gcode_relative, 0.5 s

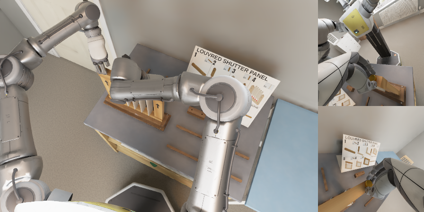R 583 -6 318, 0 0 -100, 37 -93 0, 19, tips 16 33 134, 27 69 136, 6 67 135, -11 46 61. L 641 266 318, 0 0 -100, 85 53 0, 19, tips 16 -32 134, 26 -66 135, 7 -68 135, -11 -46 61. Base. Camera 185 -133 1100, 40 12 -91, 26 -97 -2

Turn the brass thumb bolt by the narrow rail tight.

T1 G91 G1 X-1.5 Y0.6 Z10.1 A-0.2 B0.2 C12.3 S31.7
T1 M100 (thumb) -1.4 -7.3 0.2
T1 M100 (index) -0.2 7.1 0.3
T1 M100 (middle) 0.2 8.5 0.5
T1 M100 (ring) 0.0 -0.5 4.1
T2 G91 G1 X-0.3 Y0.0 Z9.8 A0.0 B0.1 C12.3 S32.1
T2 M100 (thumb) -1.4 7.3 0.0
T2 M100 (index) -0.2 -9.0 0.3
T2 M100 (middle) -0.2 -8.0 0.3
T2 M100 (ring) 0.0 0.5 4.1
